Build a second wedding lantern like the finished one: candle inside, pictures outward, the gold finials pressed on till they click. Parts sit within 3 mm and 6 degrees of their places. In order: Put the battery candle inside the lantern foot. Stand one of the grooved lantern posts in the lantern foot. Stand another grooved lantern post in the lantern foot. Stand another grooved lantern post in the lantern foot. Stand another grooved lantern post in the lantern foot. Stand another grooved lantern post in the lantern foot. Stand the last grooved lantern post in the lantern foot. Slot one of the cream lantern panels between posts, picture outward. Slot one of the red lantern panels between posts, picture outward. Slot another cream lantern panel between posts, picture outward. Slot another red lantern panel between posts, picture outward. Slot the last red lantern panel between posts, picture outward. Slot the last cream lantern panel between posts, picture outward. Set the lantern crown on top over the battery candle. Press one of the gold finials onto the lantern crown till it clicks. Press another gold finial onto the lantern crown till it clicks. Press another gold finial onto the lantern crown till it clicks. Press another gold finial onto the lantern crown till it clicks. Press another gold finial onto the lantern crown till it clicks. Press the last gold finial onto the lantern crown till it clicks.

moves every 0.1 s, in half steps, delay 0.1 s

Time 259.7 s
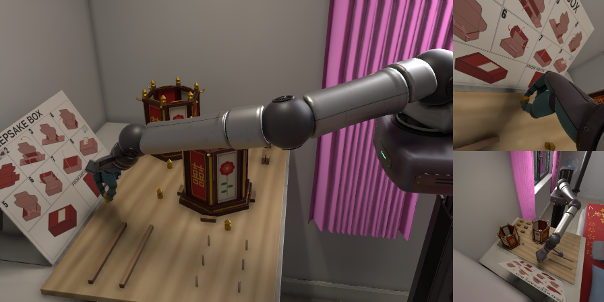C528 R422655477493600506422490562002t515534624i516558625m507544565r490541558l479540552e530582432

Rm500501499r500501499l501499501
hold
hold
Rl501499501
hold
Rl501499501
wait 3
R507482501500502500500
R512462503501506502500
R534428507501518502500
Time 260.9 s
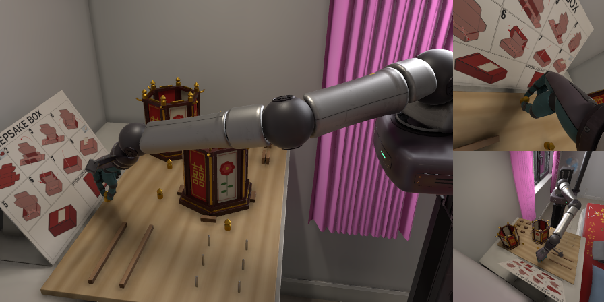C528 R422654478493600506423490563003t515534624i516558625m507545563r490542557l479539553e530581432

R558400514500532500500e527452438
R587380519500548500500e538450422
R606370523498560501500e545454419
R621370526498568501500
R628372529500574500500
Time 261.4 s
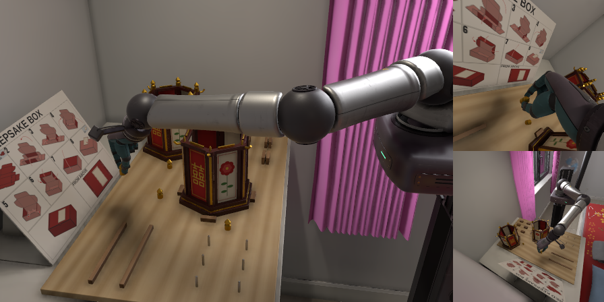C528 R436632480494599508443490582003t515534624i516558625m507545563r490542557l479539553e536572419

R635376528500578500500
R637384529500580500500
R632398527500576500500e525476472
R621422527502570499500
R595462522502556499500
